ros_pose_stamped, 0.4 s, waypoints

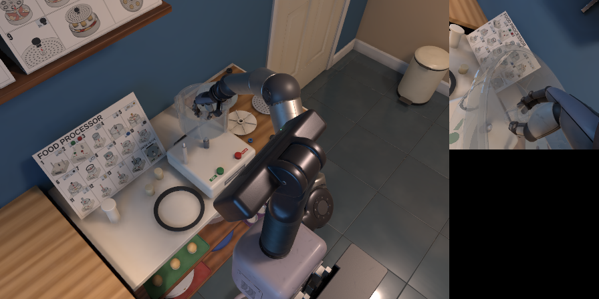R 583 -301 283, -1 1 -100, 96 28 0, 24, tips 13 20 104, 20 57 105, 5 57 105, -8 35 47. Base. Camera -84 297 1257, 42 -44 -80, -72 -69 0
pose: {position: {x: 0.5828, y: -0.3009, z: 0.2834}, orientation: {x: -0.600, y: -0.800, z: 0.000, w: 0.004}}
gripper: {position: 0.0245}
thumb: {thumb_x: 0.0129, thumb_y: 0.0200, thumb_z: 0.1043}
index: {index_x: 0.0203, index_y: 0.0574, index_z: 0.1052}
middle: {middle_x: 0.0054, middle_y: 0.0567, middle_z: 0.1051}
ring: {ring_x: -0.0082, ring_y: 0.0355, ring_z: 0.0474}
base: {forward: 0.0000, left: 0.0000, turn_left: 0.000}

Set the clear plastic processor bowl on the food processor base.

pose: {position: {x: 0.5884, y: -0.3120, z: 0.2535}, orientation: {x: -0.609, y: -0.793, z: 0.001, w: 0.005}}
gripper: {position: 0.0099}
thumb: {thumb_x: 0.0159, thumb_y: 0.0400, thumb_z: 0.0983}
index: {index_x: 0.0187, index_y: 0.0468, index_z: 0.1022}
middle: {middle_x: 0.0048, middle_y: 0.0472, middle_z: 0.1015}
ring: {ring_x: -0.0082, ring_y: 0.0364, ring_z: 0.0464}
base: {forward: 0.0000, left: 0.0002, turn_left: 0.000}
